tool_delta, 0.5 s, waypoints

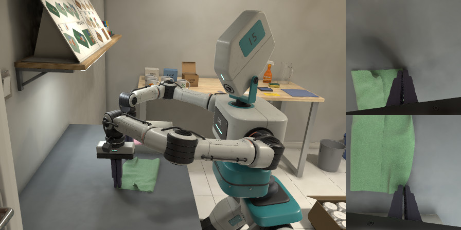R -163 615 1170, 3 100 -7, -99 4 12, 5. L -174 618 957, 3 100 3, -100 3 0, 3. Base. Camera 632, 2 33 94, 100 -5 0

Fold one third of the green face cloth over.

R502492475491500497498 L499490476491500502501 B500500500
